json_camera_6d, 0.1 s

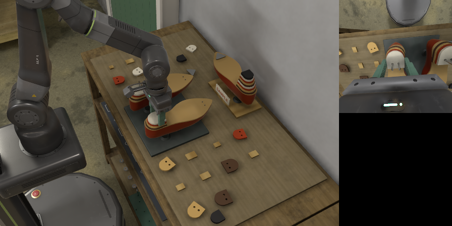R -39 9 1207, 0 66 76, -45 -67 58, 49. Base. Camera 1919, 0 -66 -76
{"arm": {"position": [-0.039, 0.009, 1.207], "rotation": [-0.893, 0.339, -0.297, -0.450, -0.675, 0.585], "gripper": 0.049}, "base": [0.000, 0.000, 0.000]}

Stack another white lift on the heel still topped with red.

{"arm": {"position": [-0.040, 0.009, 1.207], "rotation": [-0.893, 0.338, -0.297, -0.450, -0.675, 0.585], "gripper": 0.060}, "base": [0.000, 0.000, 0.000]}
